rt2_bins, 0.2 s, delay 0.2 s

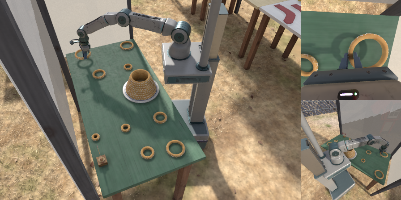R 767 -186 55, 15 2 -99, 46 -89 5, 16. Base. Camera 293 1309 1207, -2 -66 -75, -100 3 0

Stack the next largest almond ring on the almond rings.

0 128 128 129 128 128 128 223 128 128 128
